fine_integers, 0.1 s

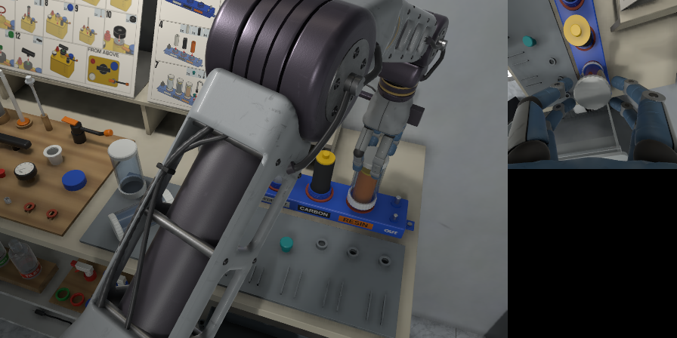R 929 -199 168, -1 1 -100, 97 -23 -1, 56, tips 18 -36 146, 18 36 147, -18 36 147, -18 -36 146. Camera 287 -162 748, 66 21 -72, 32 -95 2
92920,-19851,16835,-24575,-19366,-40,5581,1813,-3577,14650,1842,3604,14692,-1842,3598,14654,-1842,-3577,14643

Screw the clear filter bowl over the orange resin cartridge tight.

92922,-19863,16831,-19067,-24838,-73,5556,1818,-3618,14644,1842,3593,14699,-1842,3614,14652,-1842,-3613,14640
